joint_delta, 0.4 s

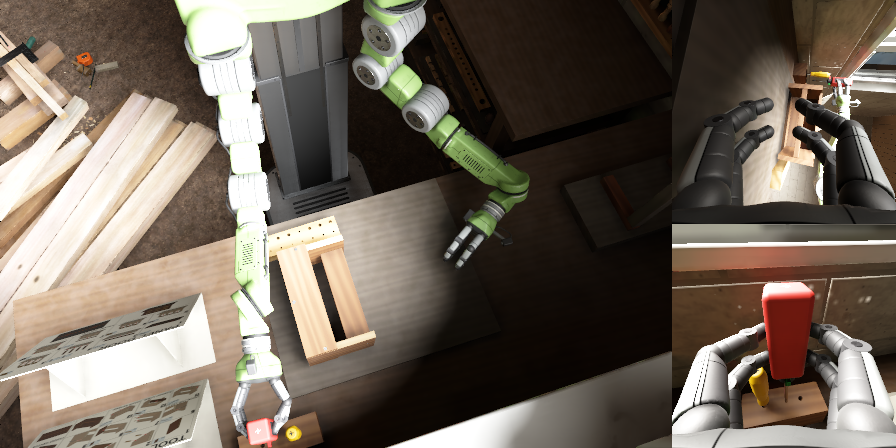R joints 11 15 45 51 10 -35 98, 824 -334 1082, 97 -17 -16, -18 -98 0, 35, tips 19 -22 145, 18 28 147, -18 28 147, -18 -22 144. L joints 33 -12 70 23 111 -108 116, 568 218 899, 51 -83 -24, 12 -21 97, 23, tips 19 19 147, 18 -20 146, -18 -19 146, -18 19 147. Torso joints 678. Base. Camera 898 -183 2208, -37 10 -92, 31 95 -2

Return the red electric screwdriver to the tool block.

R523565439442524566436485t500536481i500445465m500446466r500548470 L501499500500501499500499t500500500i500500500m500500500r500500500 B500500500
